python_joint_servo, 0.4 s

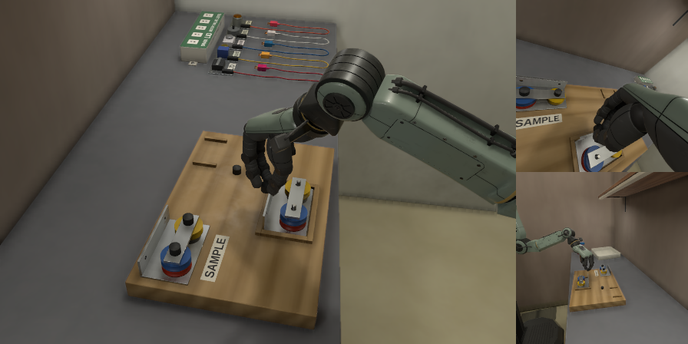R joints 18 3 106 -19 -77 31, 549 -203 130, 1 0 -100, 64 -77 1, 9, tips 19 41 148, 31 69 150, 8 69 150, -13 51 68. Torso joints 791. Base. Camera 543 410 633, 3 -78 -62, -100 -6 3
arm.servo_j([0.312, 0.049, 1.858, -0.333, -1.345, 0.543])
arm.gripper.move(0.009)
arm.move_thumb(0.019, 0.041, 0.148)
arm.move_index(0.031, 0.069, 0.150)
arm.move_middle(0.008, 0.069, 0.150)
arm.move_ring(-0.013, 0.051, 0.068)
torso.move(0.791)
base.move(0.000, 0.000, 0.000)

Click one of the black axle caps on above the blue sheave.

arm.servo_j([0.300, -0.035, 1.953, -0.420, -1.424, 0.688])
arm.gripper.move(0.000)
arm.move_thumb(0.020, 0.051, 0.145)
arm.move_index(0.030, 0.064, 0.148)
arm.move_middle(0.007, 0.065, 0.147)
arm.move_ring(-0.013, 0.051, 0.067)
